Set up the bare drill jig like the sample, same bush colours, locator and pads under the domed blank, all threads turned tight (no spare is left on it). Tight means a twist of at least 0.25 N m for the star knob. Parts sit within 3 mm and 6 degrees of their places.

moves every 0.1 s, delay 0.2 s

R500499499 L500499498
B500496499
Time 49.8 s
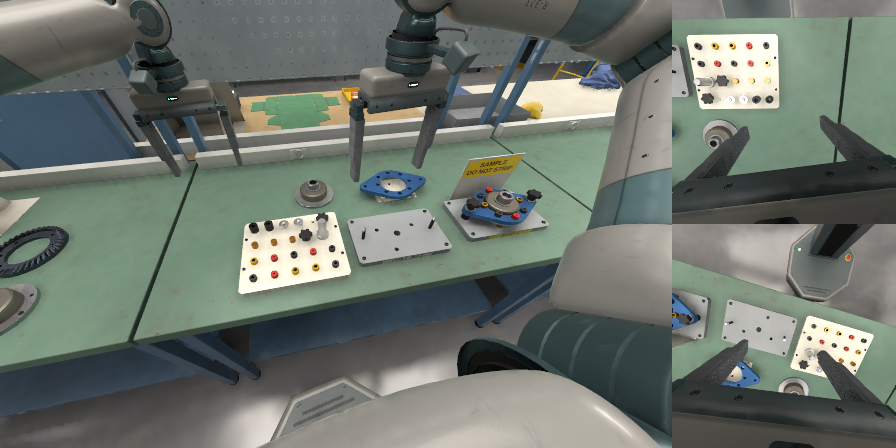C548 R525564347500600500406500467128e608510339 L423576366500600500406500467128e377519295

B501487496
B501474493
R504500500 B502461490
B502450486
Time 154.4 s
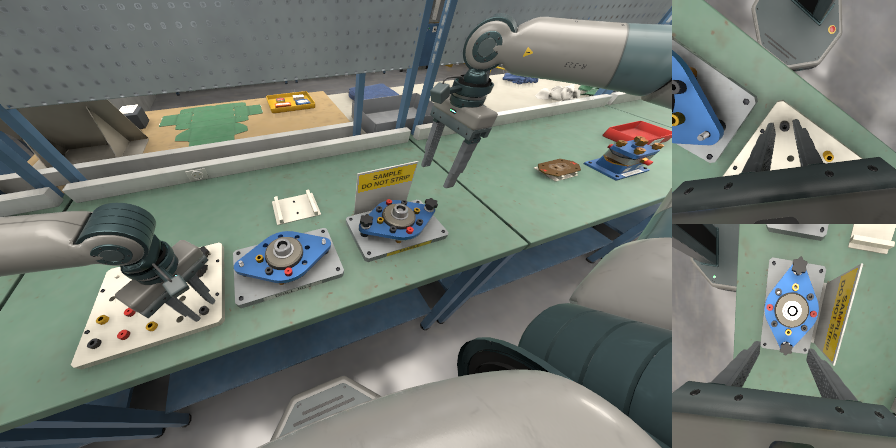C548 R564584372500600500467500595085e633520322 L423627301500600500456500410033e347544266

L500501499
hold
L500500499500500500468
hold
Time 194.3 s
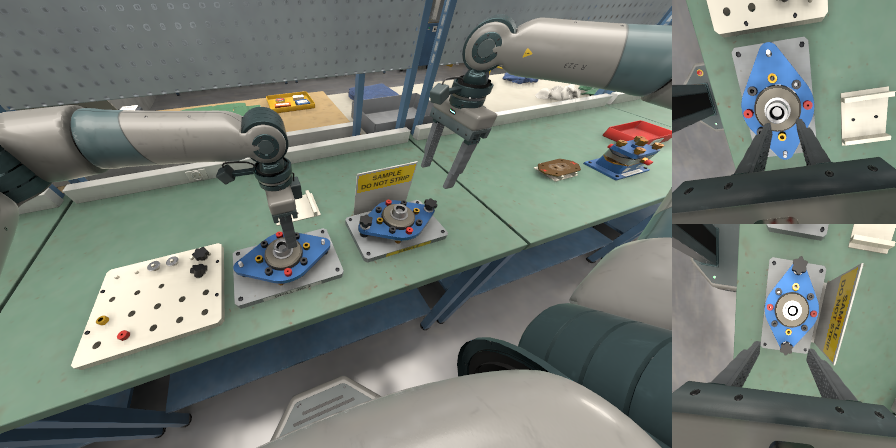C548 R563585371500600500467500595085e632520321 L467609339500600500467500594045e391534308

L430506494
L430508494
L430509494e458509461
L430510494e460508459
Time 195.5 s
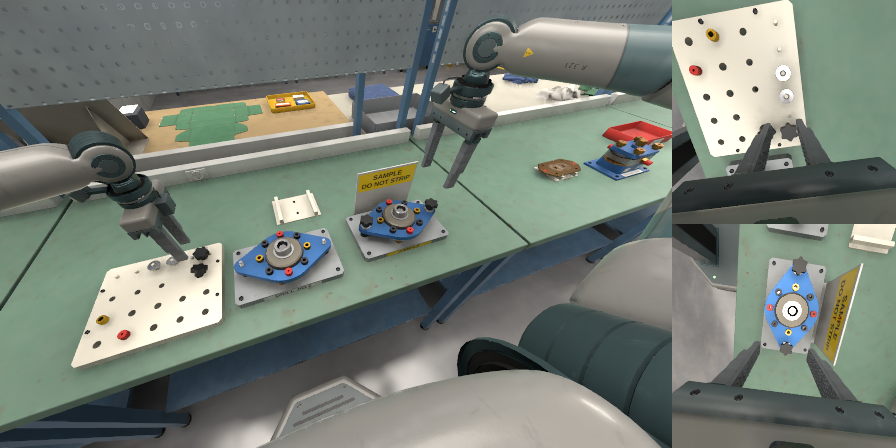C548 R564584372500600500467500595085e633520321 L396618334500600500468500595045e347542265

L485510498
hold
hold
hold
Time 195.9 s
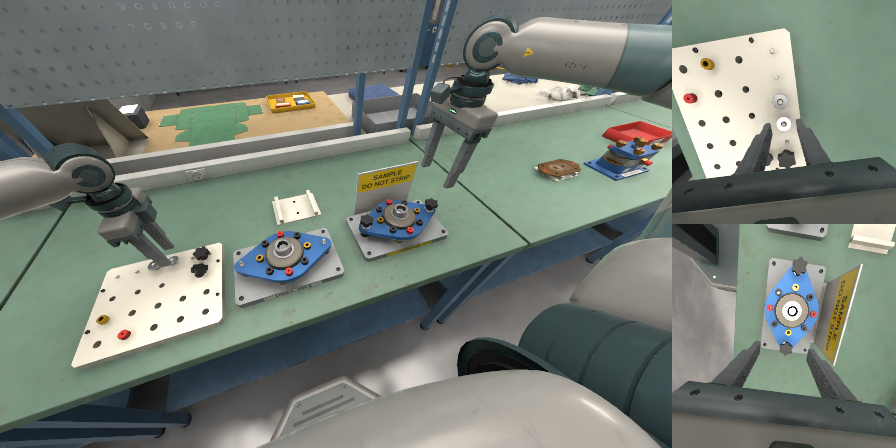C548 R564584372500600500467500595085e633520322 L388622334500600500468500595045e345544261

hold
L500504498
L501509498
L501513498
L501512499
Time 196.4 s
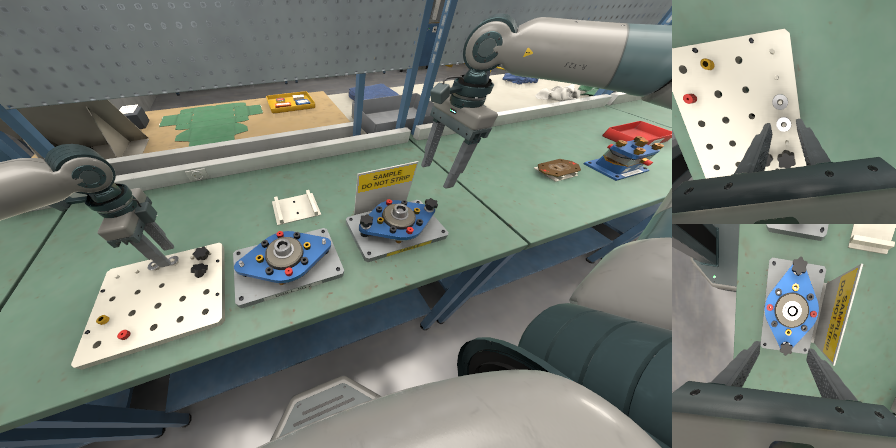C548 R564584372500600500467500595085e633520322 L388622334500600500468500595045e345545261

L500510499
L500507499
hold
hold
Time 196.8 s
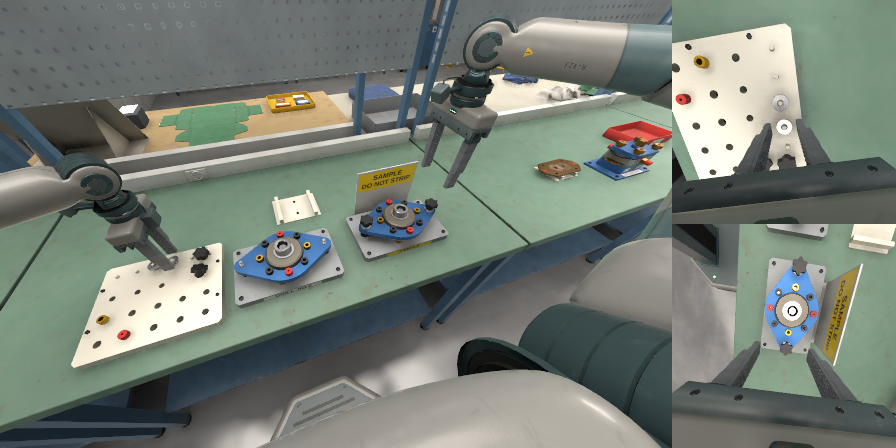C548 R564584372500600500467500595085e633520322 L388627334500600500468500595045e345547261

hold
L500499499500500500460
L500499499500500500460
L500499499500500500468
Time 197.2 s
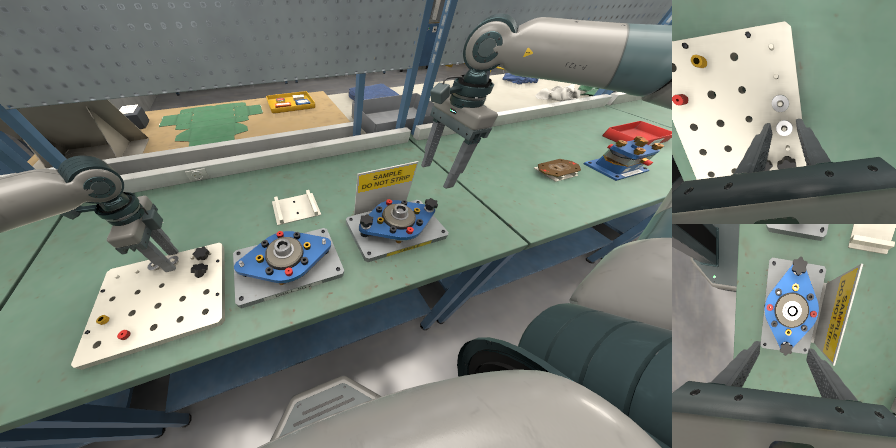C548 R564584372500600500467500595085e633520322 L388627334500600500468500595033e345547261

hold
L500493499
L501483499
L511476500e503486505
L527478501
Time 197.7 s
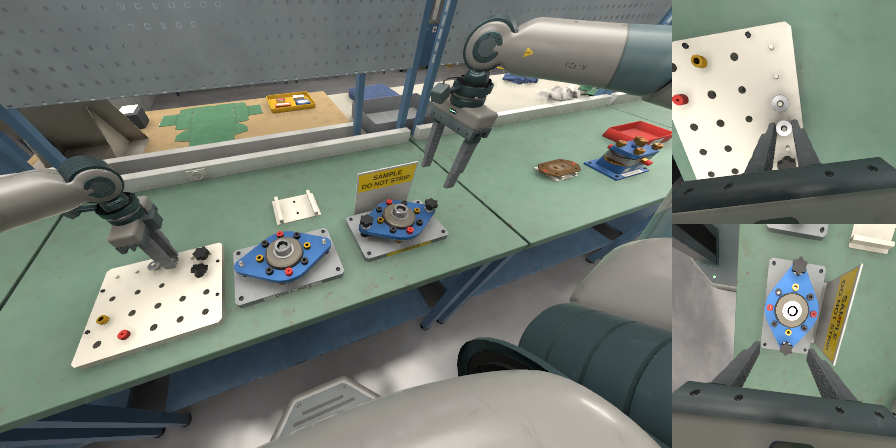C548 R564584372500600500467500595085e633520321 L388626334500600500468500595028e345547261

L544484503
L557487505
L564488505
L567486505500500499500e528492542
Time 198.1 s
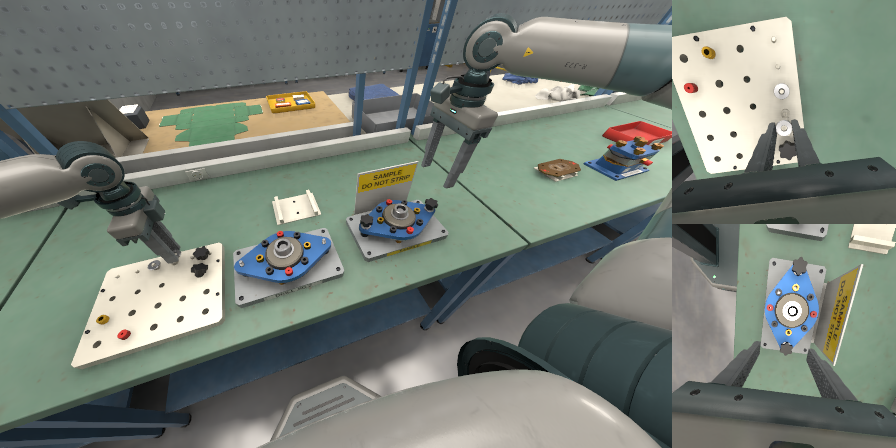C548 R564584372500600500467500595085e633520322 L395620334500600500468500595028e347543265

L567485505e531489542
L566484505
L566485505
L566484505
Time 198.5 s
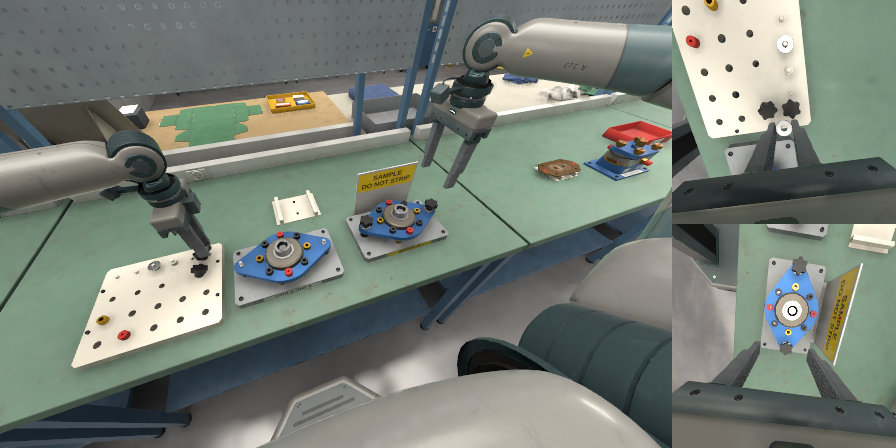C548 R564585372500600500467500595085e633521321 L419616337500600500468500595028e358540282

L566484505
L566484505e546488539
L566486505e550487538
L566489505
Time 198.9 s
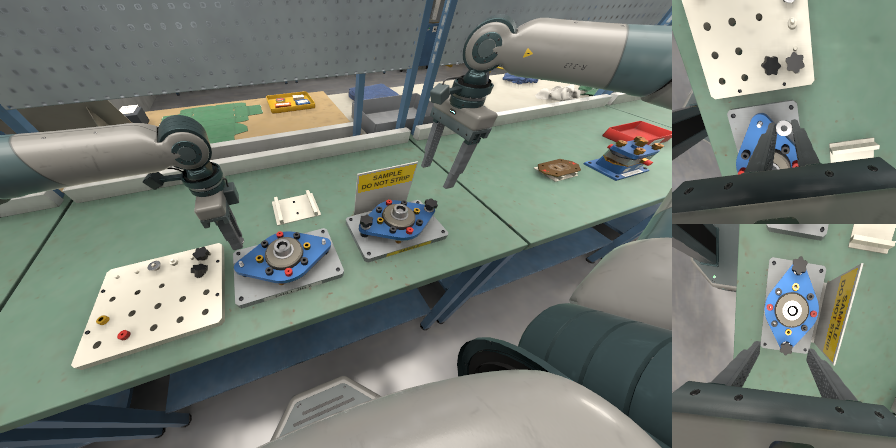C548 R564585372500600500467500595085e633520321 L439611339500600500468500595028e368537292

L567494505
L567499505
L567505505
L566508505
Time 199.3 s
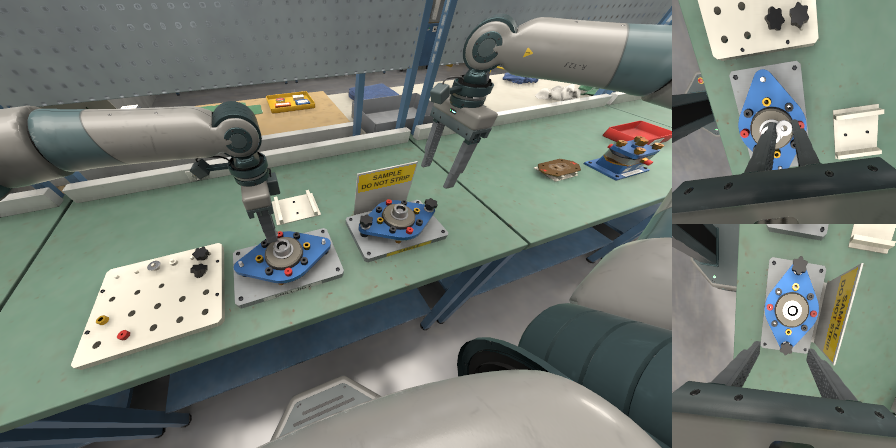C548 R564584371500600500467500595085e633520321 L461607341500600500468500595028e385533304

L558512504
L544516503e542510517
L527515501
L513510500
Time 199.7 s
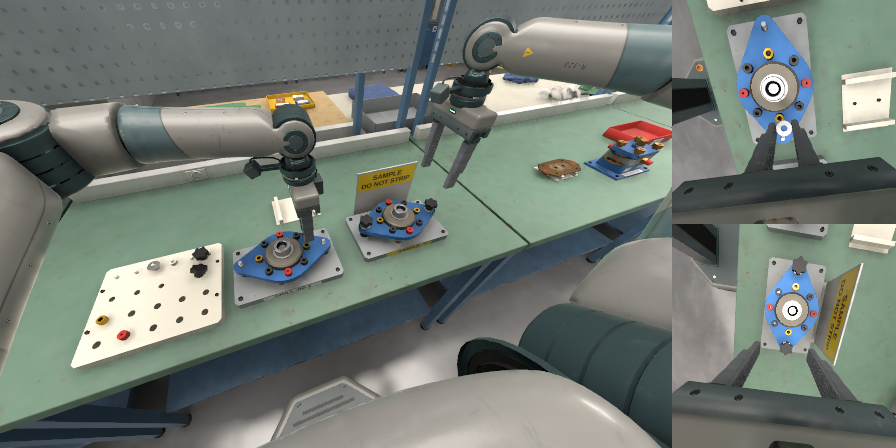C548 R564585371500600500467500595085e632520321 L485611343500600500468500595028e407536315

hold
hold
hold
hold
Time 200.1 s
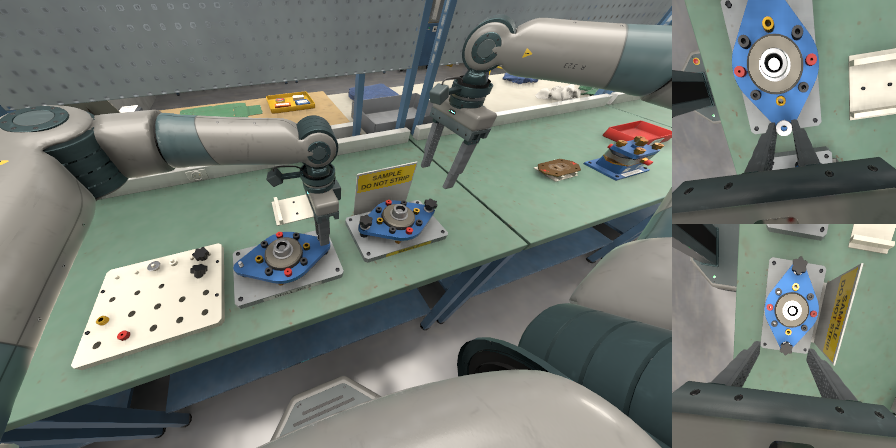C548 R563585371500600500467500595085e632520321 L490614344500600500468500595028e410538317

hold
hold
L498499498
hold
hold
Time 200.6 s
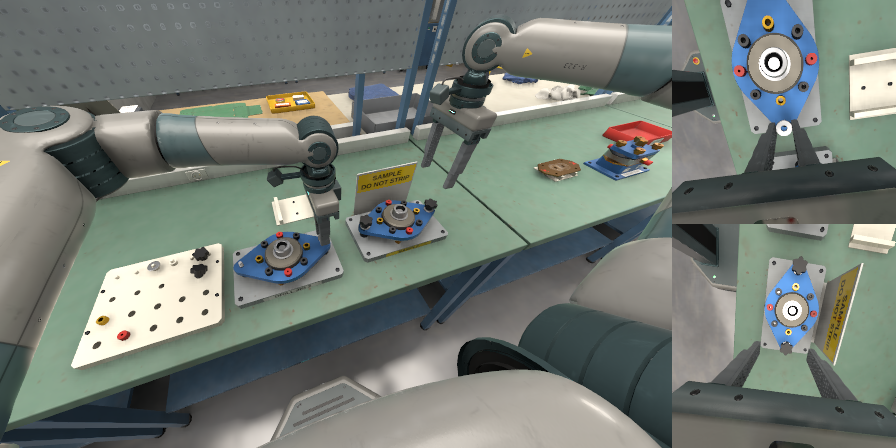C548 R564585371500600500467500595085e632520321 L490614344500600500468500595028e410538317

hold
hold
L499503499
L498507499
L498513499
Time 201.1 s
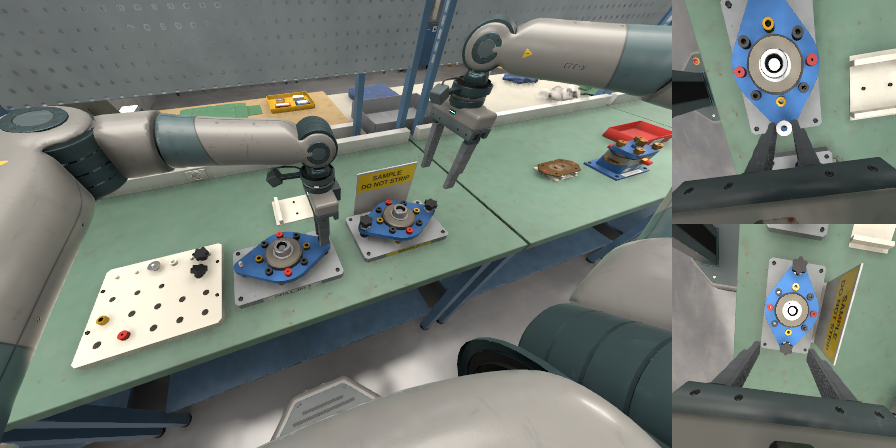C548 R564585371500600500467500595085e632520321 L490614344500600500468500595028e409538316

L499515499
L499513499
L499511498
hold
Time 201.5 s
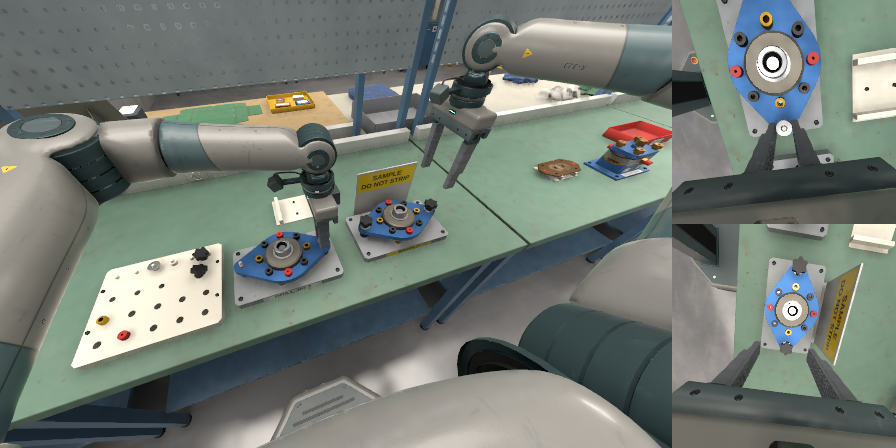C548 R564585371500600500467500595085e632520321 L490619344500600500468500595028e409541317

hold
hold
L499500498500500501510
hold
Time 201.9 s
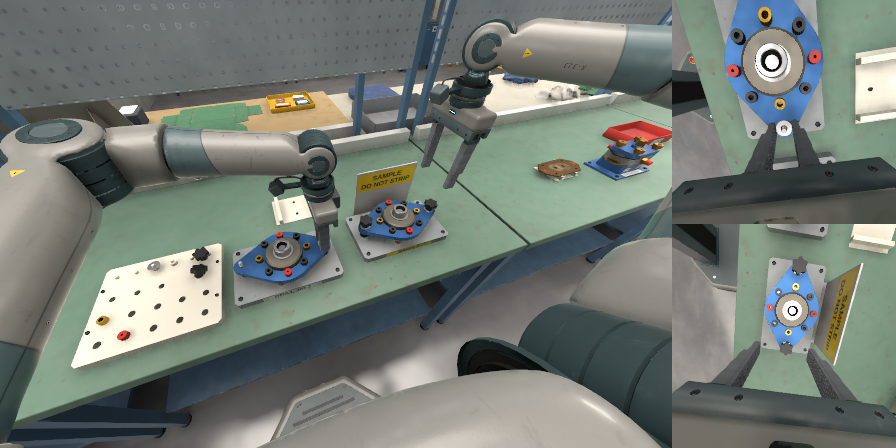C548 R563585371500600500467500595085e632520321 L490620344500600500468500595028e409541317

L499500499
hold
L498494499
L497483499
L489474497500500499506
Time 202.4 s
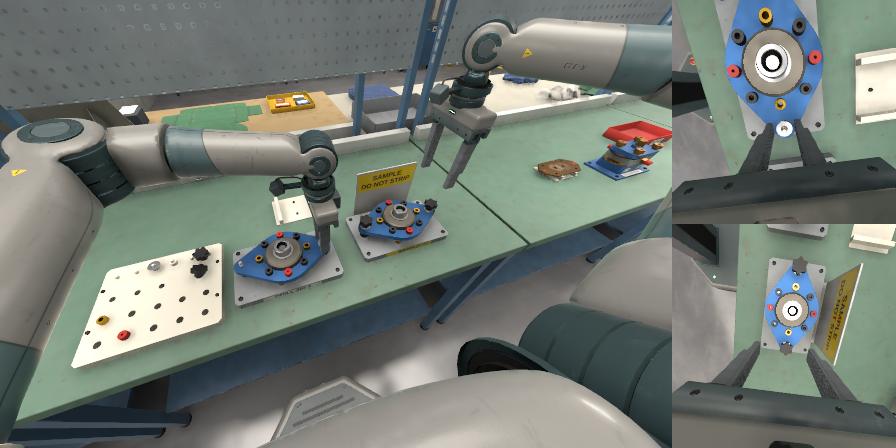C548 R563585371500600500467500595085e632520321 L490621344500600500468500595038e410541317

L475470495
L458474493e462484484
L444480492500500500500
L436487491
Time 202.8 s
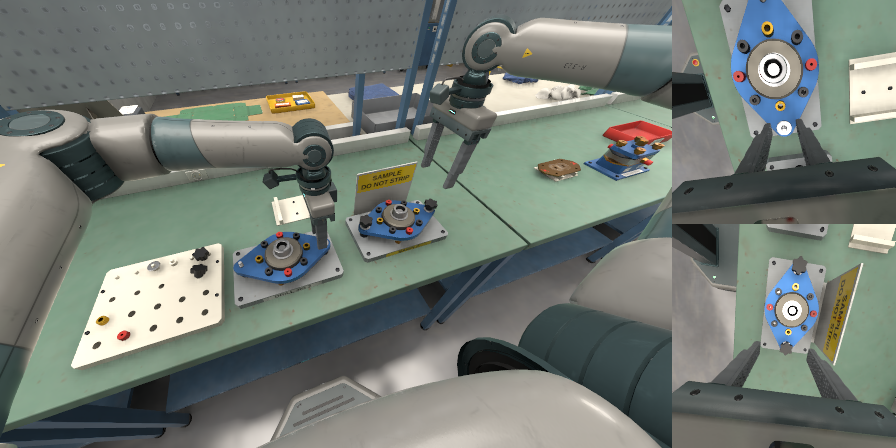C548 R563585371500600500467500595085e632520321 L485613343500600500468500595044e402536314

L433493491
L433497491
L433500491e448502466
L433503490e452503465
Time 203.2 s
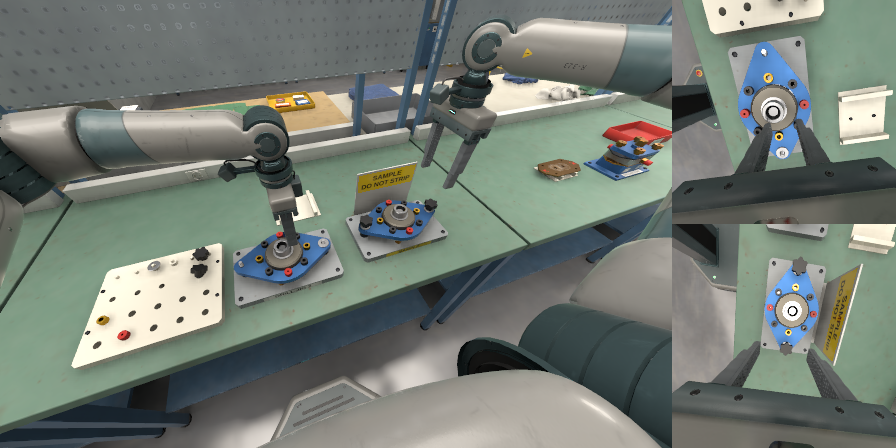C548 R564585371500600500467500595085e633520321 L464609341500600500468500595044e384535304

L433506490e454504463
L433508490
L433508491
L433508491
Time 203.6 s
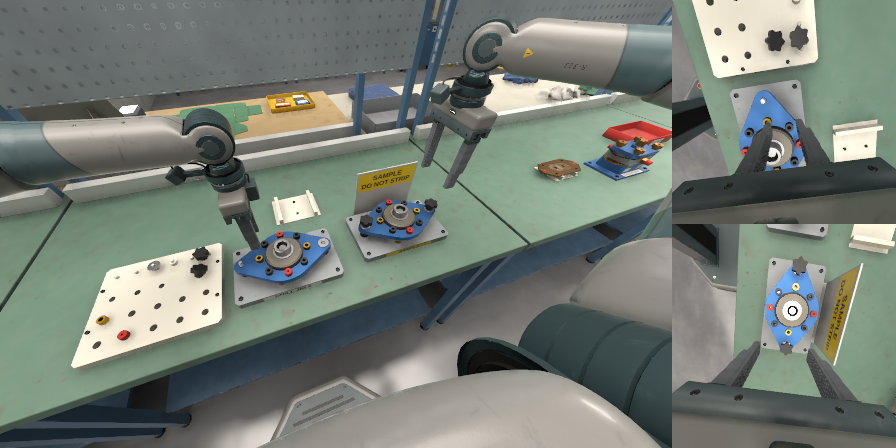C548 R564585371500600500467500595085e633520321 L445610338500600500468500595044e372535295

L433508490
L433509490e467507458
L433509490
L433509491
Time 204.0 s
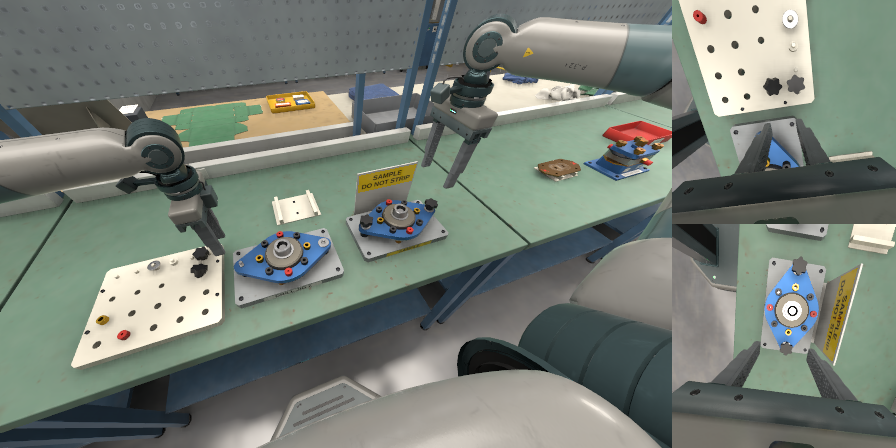C548 R564584372500600500467500595085e633520321 L423612335501600500468500595044e358539281

L433508491
L433508491
L434508491
L442510492e486505470
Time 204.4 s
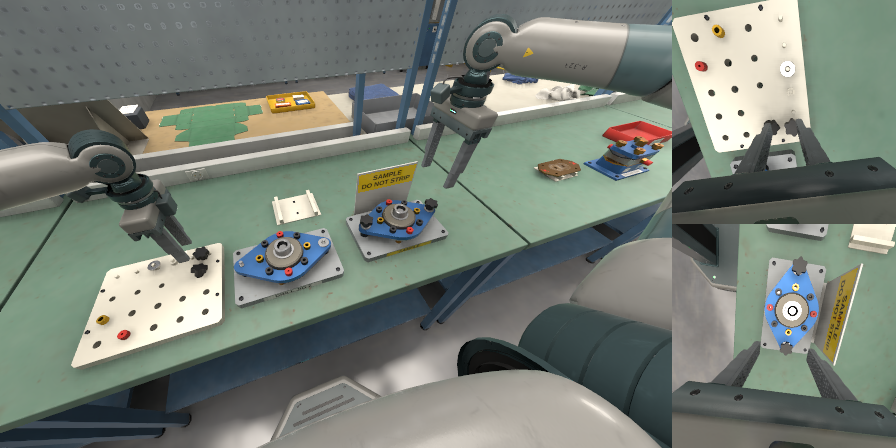C548 R564584372500600500467500595085e633520321 L401616333501600500468500595044e348541266

L455514493
L472514495
L486509497
hold
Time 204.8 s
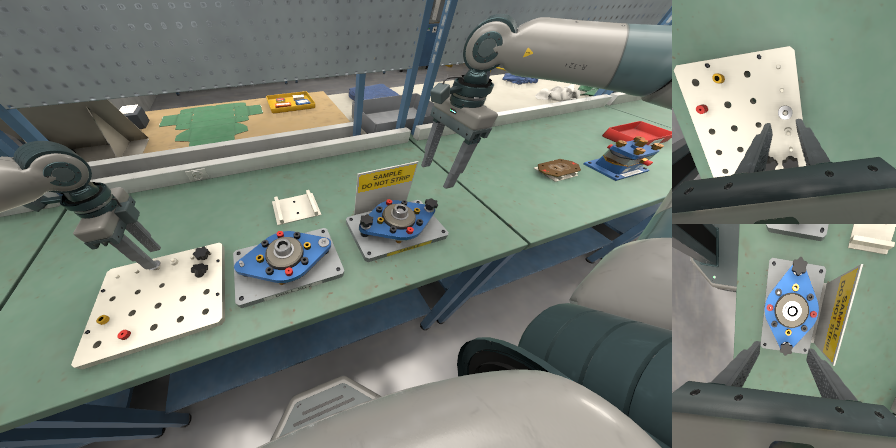C548 R564584372500600500467500595085e633520322 L381619330501600500468500595044e342543255

hold
hold
hold
hold
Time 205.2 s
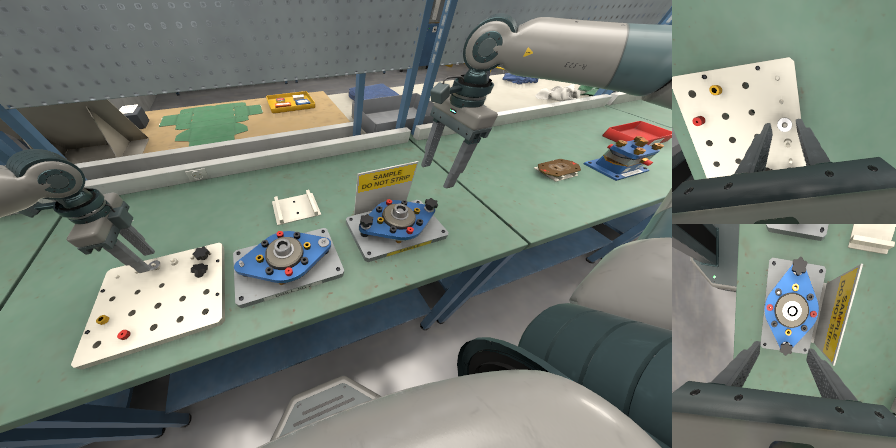C548 R564584372500600500467500595085e633520322 L377622330500600500468500595044e341544253

L501500500
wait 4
L501504499
L501509499
L501512499
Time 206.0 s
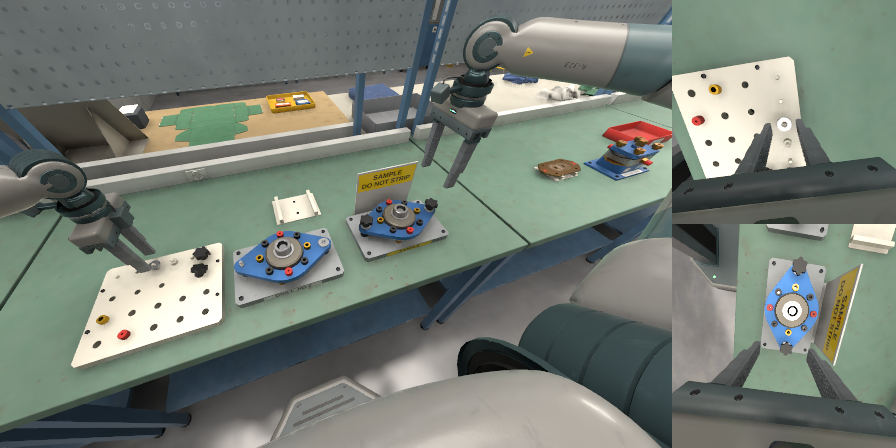C548 R564584372500600500467500595085e633520322 L378622330500600500468500595044e341545253

L500512499
L500510499
L500507499
hold
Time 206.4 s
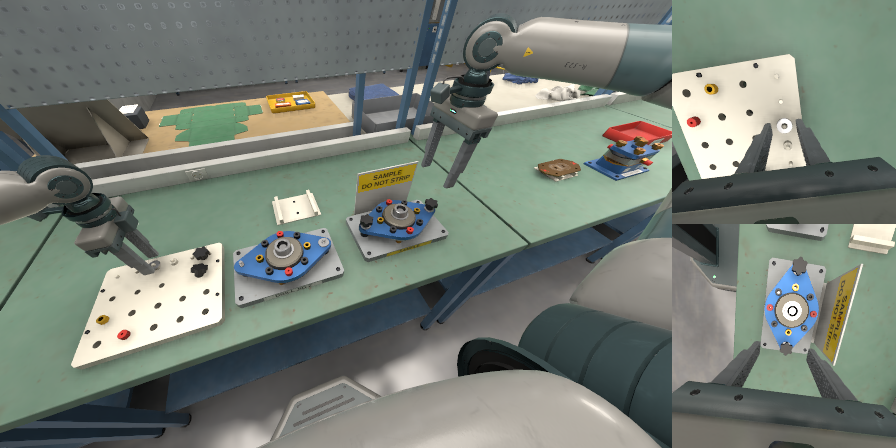C548 R564584372500600500467500595085e633520322 L378626330500600500468500595044e342547254

L500501499
hold
L500500499500500500460
L500499499500500500460
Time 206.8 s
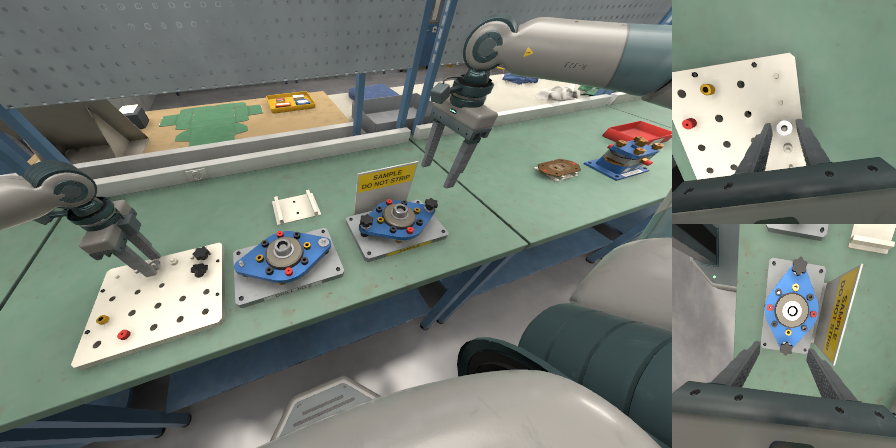C548 R564584372500600500467500595085e633520322 L378627330500600500468500595044e342547254

L500499499500500500460
L500499499500500500490
L501492499501500500490
L501481499501500500490
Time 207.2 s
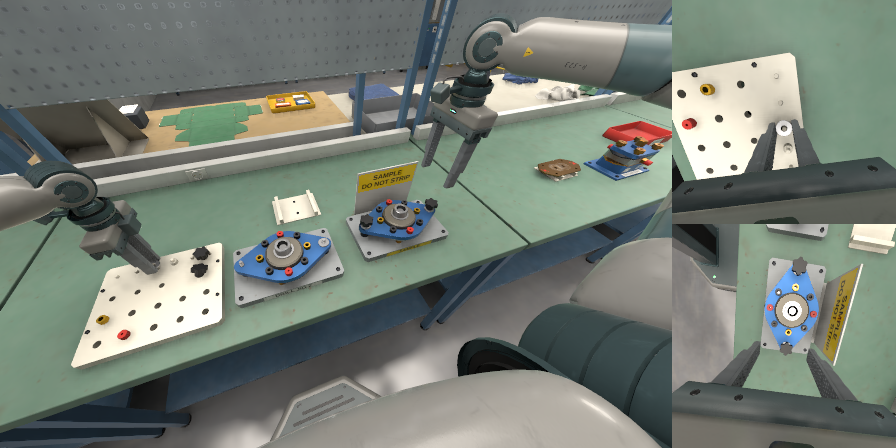C548 R564584372500600500467500595085e633520322 L378627330500600500468500595028e342547254

L510472498
L524469497
L543473497
L558481496499500500500e513486528
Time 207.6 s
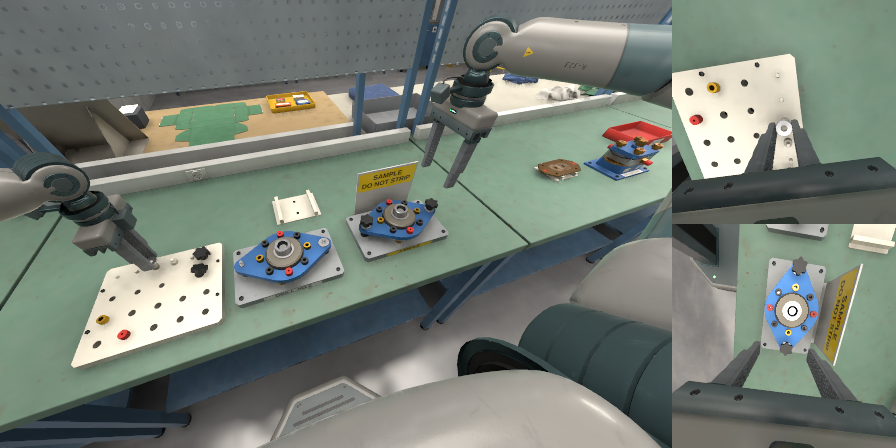C548 R564584372500600500467500595085e633520322 L379622330500600501468499595028e341546253

L567488495
L571491495
L572492494
L573492494
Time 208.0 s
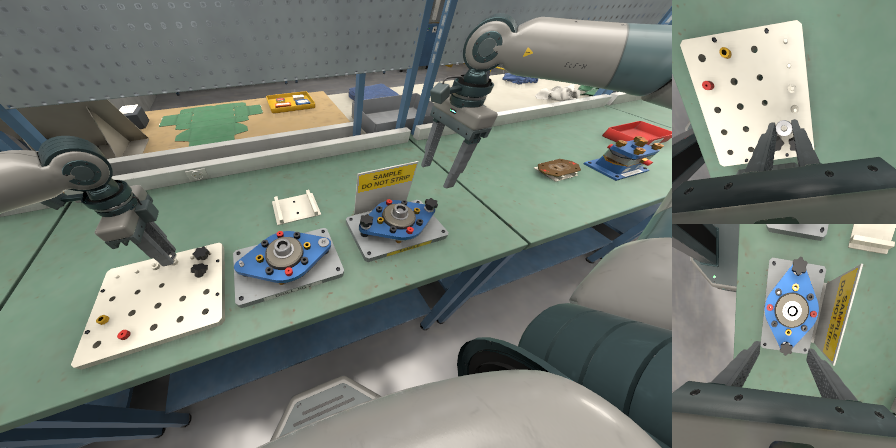C548 R564584372500600500467500595085e633520322 L398615329500600500468500595028e345541260

L572491494
L572491494e535491547
L564496494e534491542
L551503495e530498535
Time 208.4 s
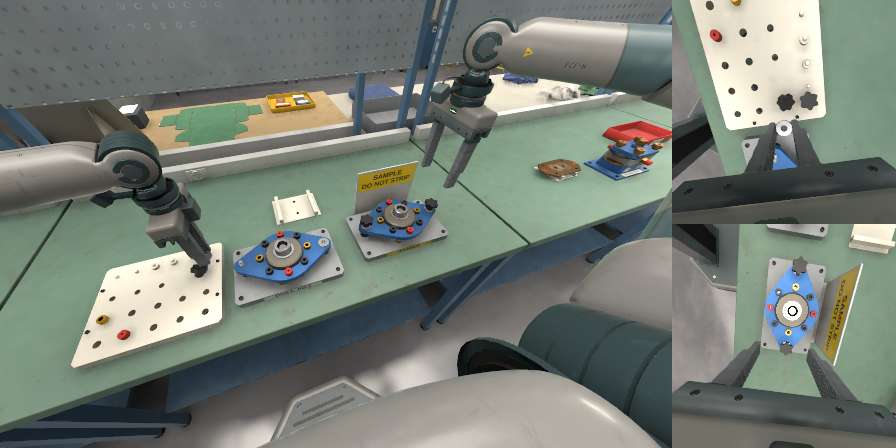C548 R564584372500600500467500595085e633520322 L422613327499600500468500595028e353539275

L533507496
L517506498
hold
hold
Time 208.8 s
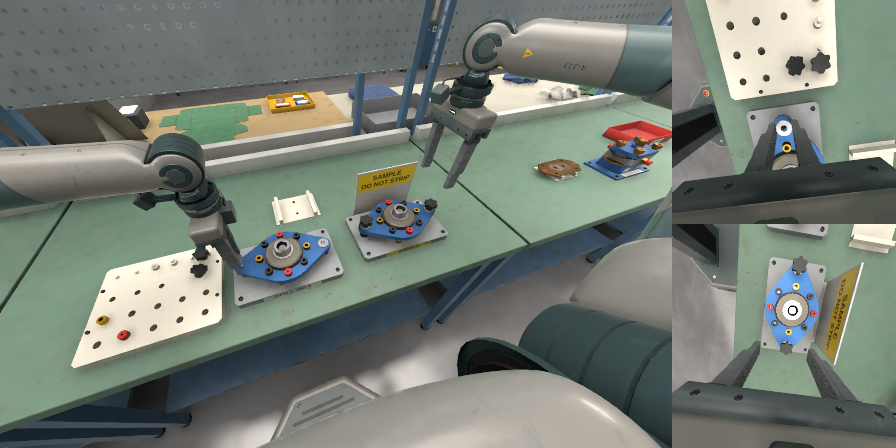C548 R564585372500600500467500595085e633520321 L439614326500600500468500595028e364538288

hold
hold
hold
hold
L498499498
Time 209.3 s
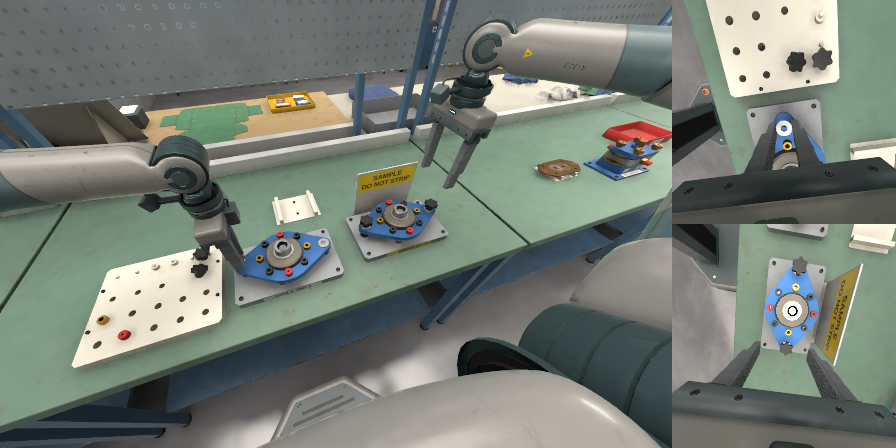C548 R564585372500600500467500595085e633520321 L440615326500600500468500595028e364538288

hold
hold
hold
hold
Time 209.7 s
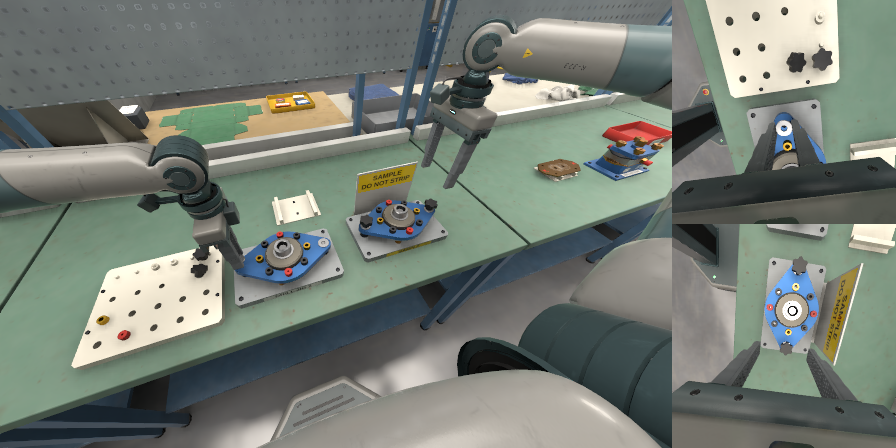C548 R564585372500600500467500595085e633520321 L439615326500600500468500595028e364538288

L498503499
L498507499
L498513498
L499515498
L499514499
L499513499
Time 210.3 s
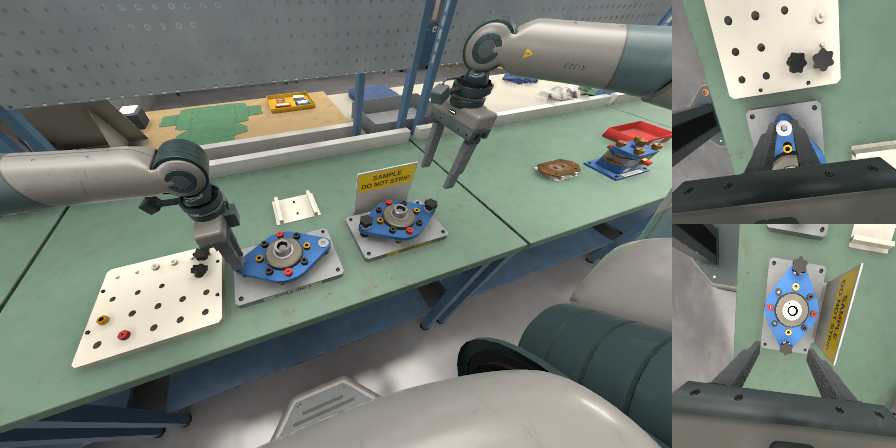C548 R564585372500600500467500595085e633520321 L439617326500600500468500595028e363540288

hold
hold
hold
hold
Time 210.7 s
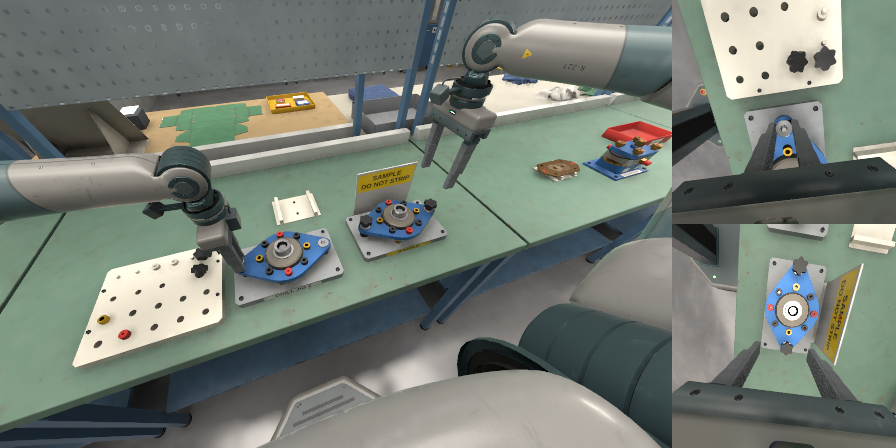C548 R564585372500600500467500595085e632520322 L439619327500600500468500595028e363542288

hold
L500504499
L500501499
L500502499
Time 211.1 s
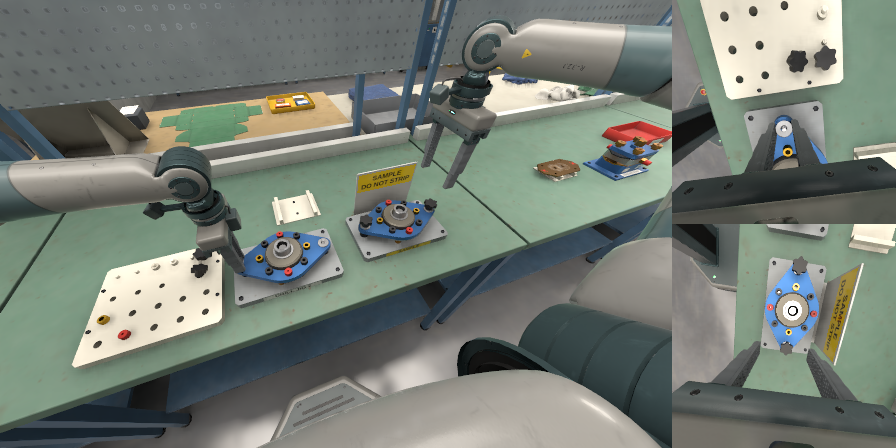C548 R564585372500600500467500595085e632520322 L439619327500600500468500595028e363542288

L500503499
L500505499
L500506499
hold
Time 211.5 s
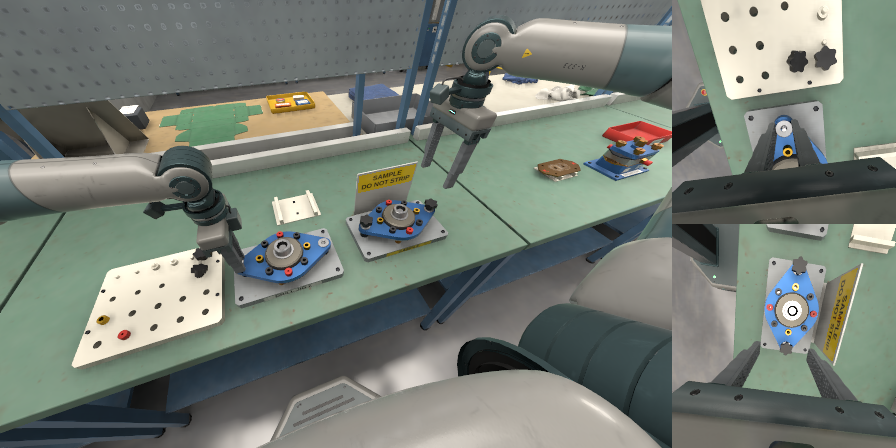C548 R564585372500600500467500595085e633520322 L439619326500600500468500595028e363541288

hold
L500503499
L500501499
L500499499
L500497499
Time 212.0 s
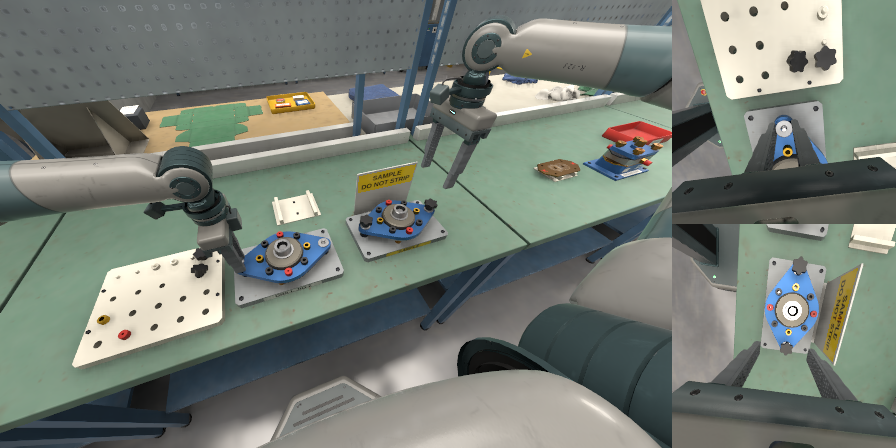C548 R564585372500600500467500595085e633520322 L439619327500600500468500595028e363541289

hold
hold
hold
hold
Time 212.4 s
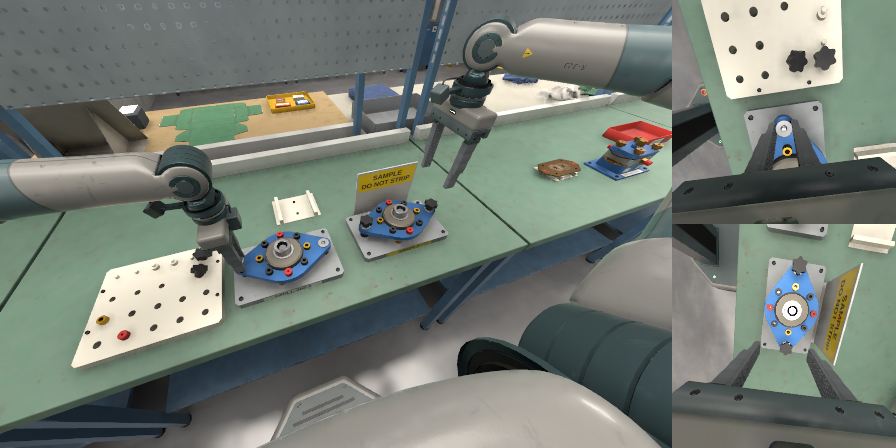C548 R564585372500600500467500595085e633520321 L439618326500600500468500595028e364541288

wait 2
L500500499
L500502499
L500504499
L500505499
L500506499
hold
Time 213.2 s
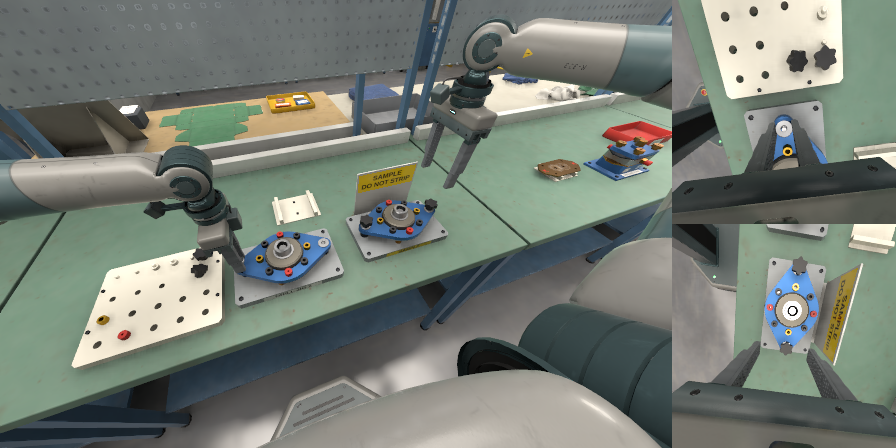C548 R564585372500600500467500595085e633520322 L439619326500600500468500595028e364541289

hold
hold
L500502499499500502500
L500499499499500505500
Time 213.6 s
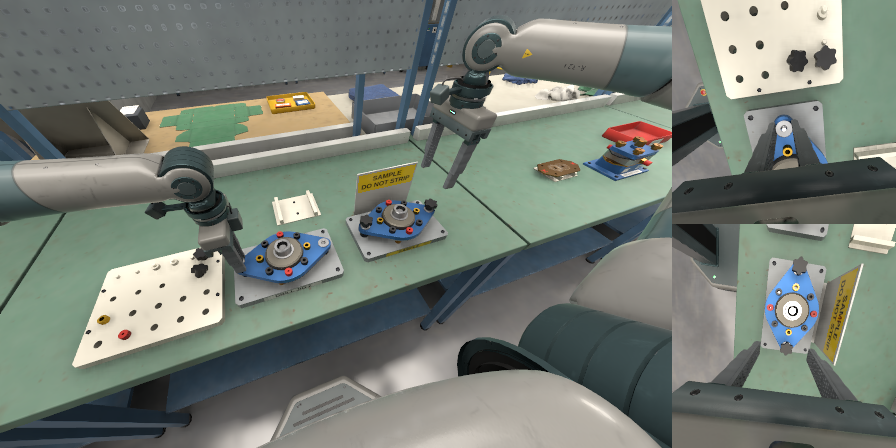C548 R564585372500600500467500595085e633520322 L439619327500600500467500595028e364542289

L500498499497500509500
L500498499496500513500
L500498499495500516500e534486528
L500498499495500517500
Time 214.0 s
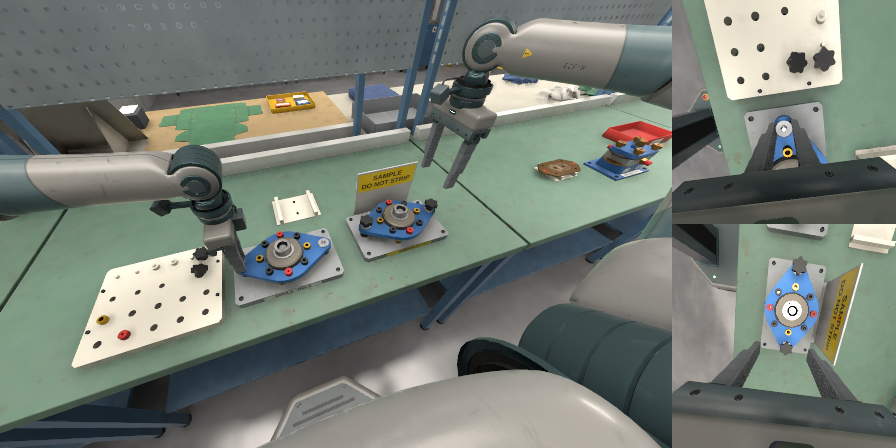C548 R564585372500600500467500595085e633520322 L439619326493600498467500595028e367540291

L500499499496500512500
L500500499
L500501499
L500502499
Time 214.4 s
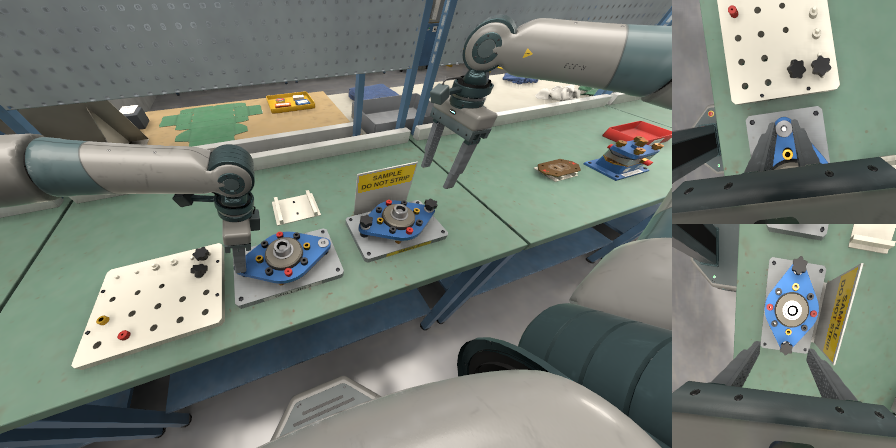C548 R564585371500600500467500595085e633520321 L439619326475597491467500595028e378536301

L500502499
hold
hold
L500499499
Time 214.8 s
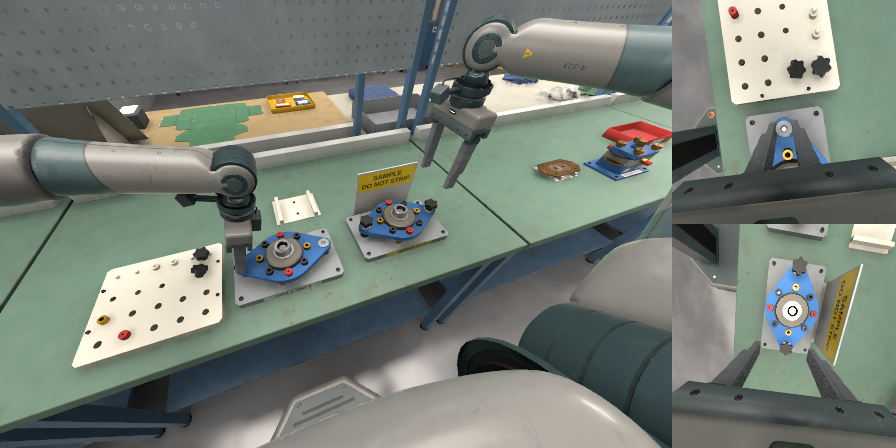C548 R564585372500600500467500595085e633520322 L439619326475597491468500595028e378536301

hold
hold
hold
L500499499500500500500
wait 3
L500499499500500500510
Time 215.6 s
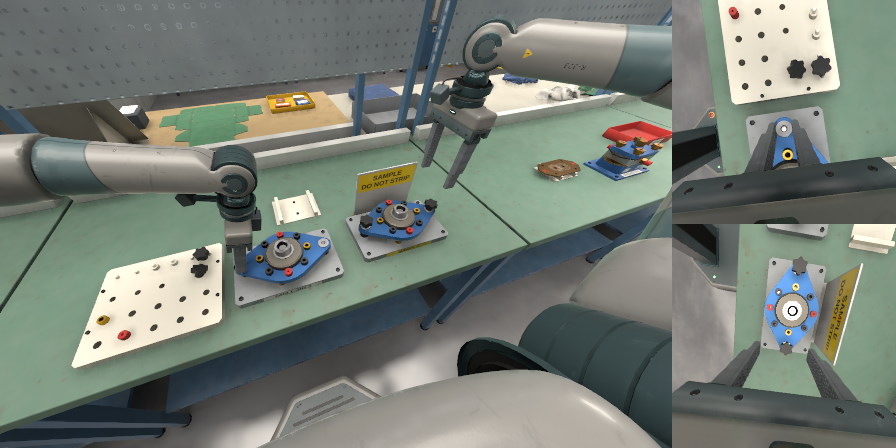C548 R564585372500600500467500595085e633520321 L439619326475596491468500595028e379536301

hold
hold
hold
hold
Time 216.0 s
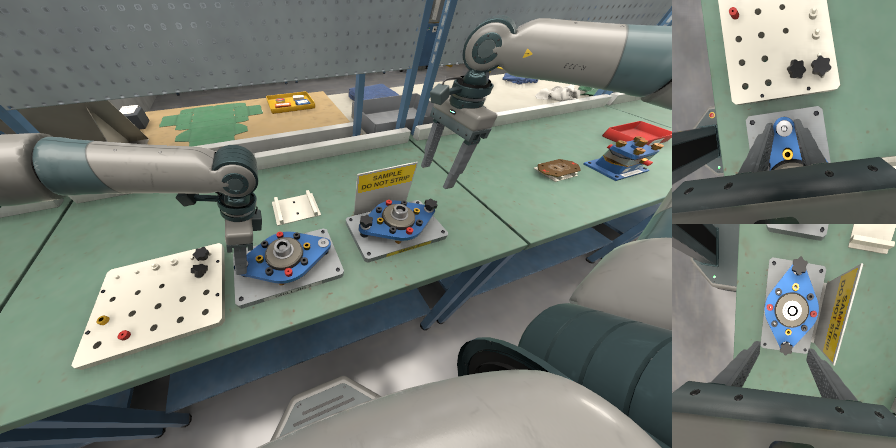C548 R564585372500600500467500595085e633520321 L439619326475596491468501595038e379536301

hold
L497490499501500500500
L495481500502497499514
L490480501503483498500
L484487503503467496500
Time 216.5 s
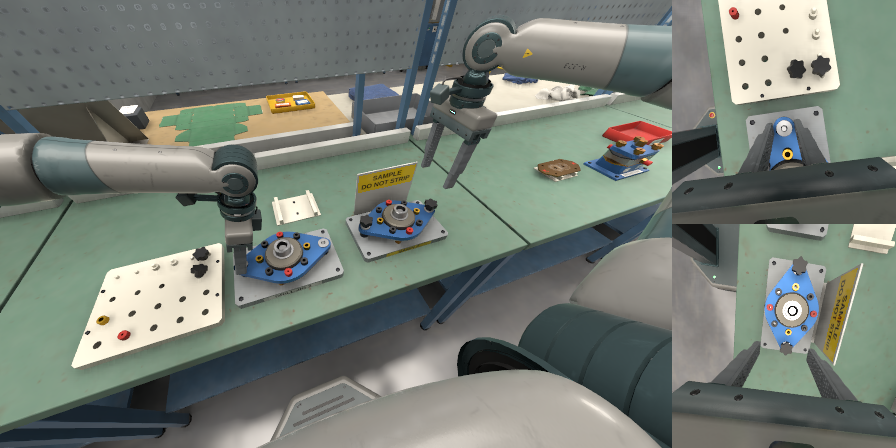C548 R564585371500600500467500595085e633520321 L439618326475596491468500595038e378535300

L477496505504453495500
L472501508505446495500e471506476
L470504509506443497500e472503475
L469504510507442499500
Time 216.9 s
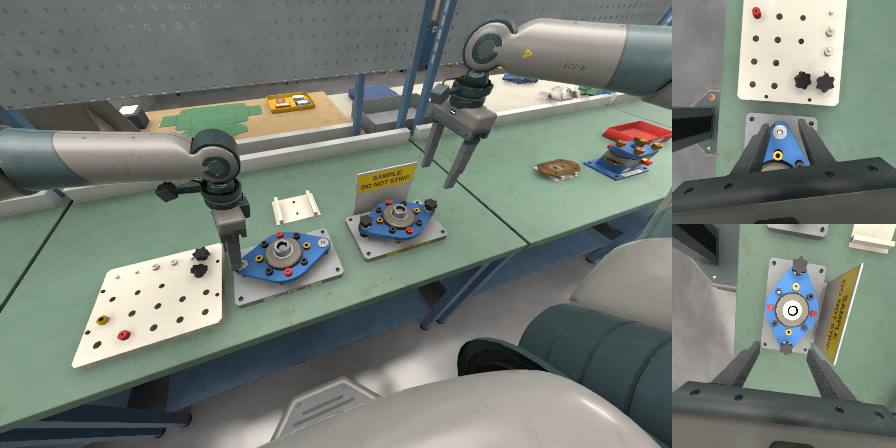C548 R564585372500600500467500595085e633520321 L433614328483598487435499576052e370535294

L469504511508442500500
L469503512508442500500
L468504512508442500500
L467504512508442500500e479502475
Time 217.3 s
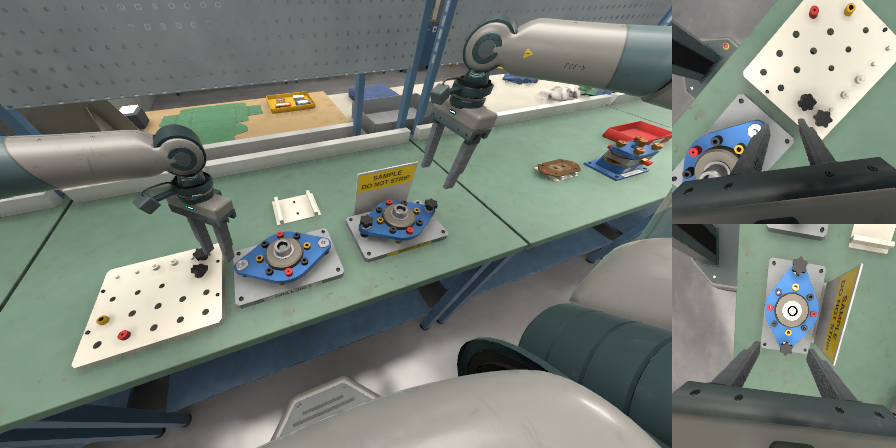C548 R564585371500600500467500595085e633520321 L423615332494599488402496519052e362536285

L467504512508442500500
L469504511508445500500
L475508509507455500500
L482512506505468500500
